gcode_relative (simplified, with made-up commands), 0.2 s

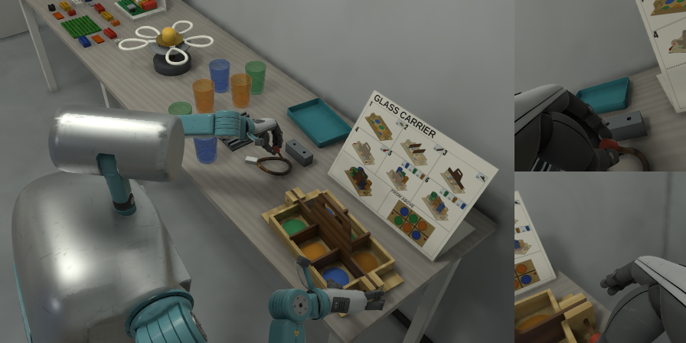R 546 -186 77, 62 46 -64, 65 -76 8, 96, tips 15 -12 123, 21 106 124, 4 106 125. L 612 308 105, 33 -15 -93, -83 -52 -21, 9, tips 16 -34 124, 21 -60 125, 4 -56 126. Base. Camera 32 -638 1086, 34 63 -70, 88 -47 1

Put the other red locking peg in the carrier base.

T1 G91 G1 X5.4 Y0.5 Z3.0 A-5.3 B2.2 C5.7 S96.0
T2 G91 G1 X-14.9 Y-10.2 Z-3.6 A-5.5 B-2.6 C5.6 S0.0
